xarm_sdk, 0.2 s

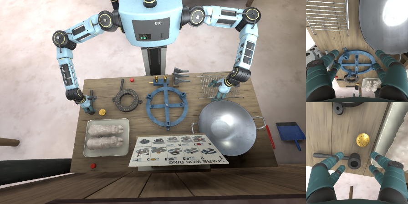R 412 -474 871, -1 0 -100, 97 22 0, 60, tips 19 -38 131, 19 38 131, -19 38 131, -19 -38 131. L 399 375 980, 0 -26 -97, 100 1 0, 83, tips 19 50 131, 19 -50 131, -19 -50 131, -19 50 131. Base. Camera 765 21 1831, -35 -4 -93, 3 100 -5
right.set_servo_cartesian([411.6, -474.2, 870.5, -179.8, -0.3, 103.0])
right.set_gripper_position(456)
right.move_thumb(18.6, -38.1, 131.3)
right.move_index(18.6, 38.0, 131.3)
right.move_middle(-18.6, 38.0, 131.3)
right.move_ring(-18.6, -38.0, 131.3)
left.set_servo_cartesian([399.0, 375.0, 979.9, 179.9, 15.2, 90.4])
left.set_gripper_position(634)
left.move_thumb(18.6, 49.9, 131.3)
left.move_index(18.6, -49.6, 131.1)
left.move_middle(-18.6, -49.6, 131.1)
left.move_ring(-18.6, 49.6, 131.1)
base.move(0.0, 0.0, 0.0)

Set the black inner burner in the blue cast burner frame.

right.set_servo_cartesian([411.8, -521.8, 848.9, -179.9, 0.3, 97.5])
right.set_gripper_position(459)
right.move_thumb(18.6, -38.3, 131.3)
right.move_index(18.6, 39.1, 131.4)
right.move_middle(-18.6, 39.1, 131.4)
right.move_ring(-18.6, -39.0, 131.4)
left.set_gripper_position(635)
left.move_thumb(18.6, 50.0, 130.6)
left.move_index(18.6, -49.7, 131.1)
left.move_middle(-18.6, -49.7, 131.1)
left.move_ring(-18.6, 49.7, 131.1)
